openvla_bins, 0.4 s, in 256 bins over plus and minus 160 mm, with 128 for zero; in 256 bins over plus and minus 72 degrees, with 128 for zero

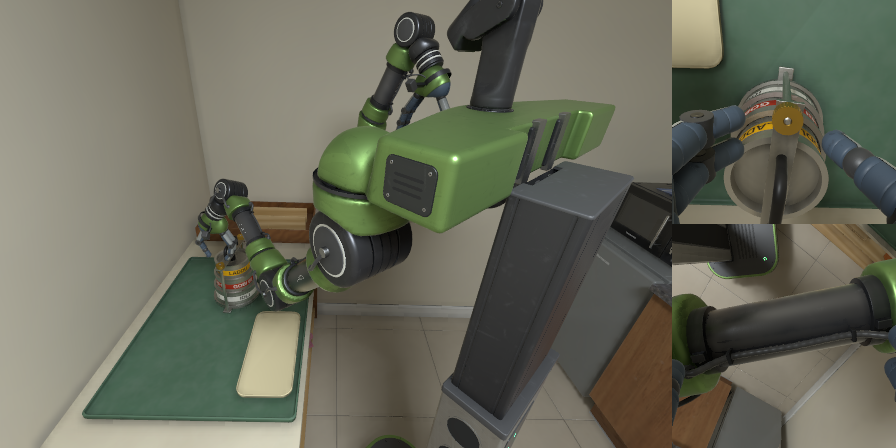R 227 -235 832, -3 88 47, -66 -37 65, 126, tips 0 -75 146, 12 74 147, -12 74 147. L -388 98 1072, -3 88 48, -100 -6 4, 49, tips 0 33 145, 12 -33 147, -12 -33 147. Base. Camera 1697, 3 -88 -48

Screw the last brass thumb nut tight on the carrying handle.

128 128 128 128 128 128 255 128 128 128 128 128 128 128 128 128 168 129 77 128 128 128 101 128 128 128 128 128 128 128 128 128 128 128 128
